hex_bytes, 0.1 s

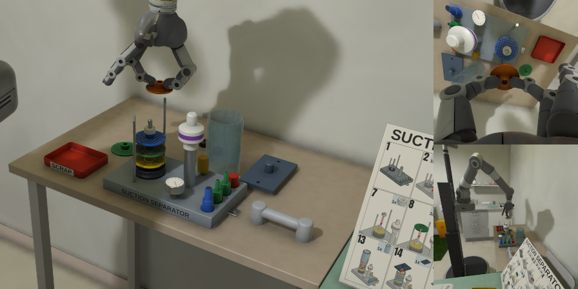R -99 546 1295, -3 100 1, -96 -3 28, 18, tips 0 -24 158, 30 111 168, 0 18 160, -30 117 164. Base. Camera 782, 3 47 88, 100 -6 0

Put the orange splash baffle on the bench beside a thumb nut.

73C7F48177F27F28EBF9D800800800800800800800800800800800800800800800
